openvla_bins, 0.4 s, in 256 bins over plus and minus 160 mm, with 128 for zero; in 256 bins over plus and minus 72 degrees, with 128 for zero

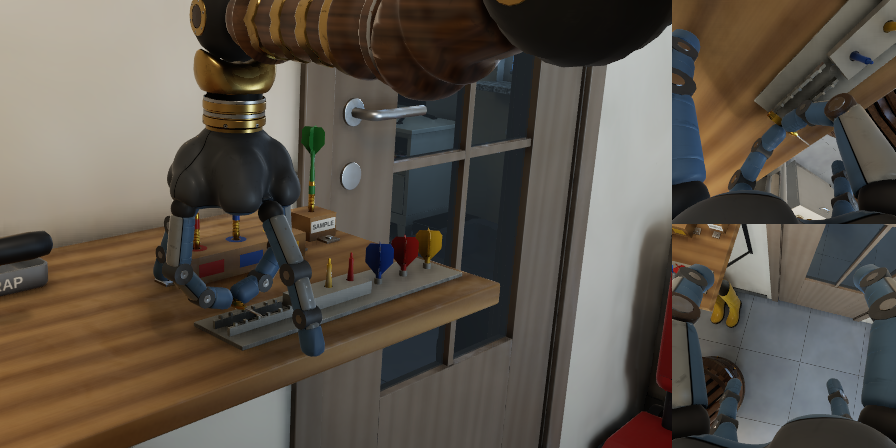R 440 -191 1130, -54 61 57, 84 33 44, 195, tips 0 -110 179, 109 0 179, 0 109 179, -109 0 179. L -105 80 892, -5 96 28, 72 -16 67, 1, tips 0 10 162, 122 0 174, 0 -11 163, -121 0 174. Base. Camera 363, 4 -96 -28

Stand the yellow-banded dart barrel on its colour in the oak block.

128 128 128 128 128 128 255 128 128 128 128 128 128 128 128 128 128 128 128 129 128 130 129 127 128 0 128 128 128 128 128 128 128 128 128 128 128 128 128 128 128
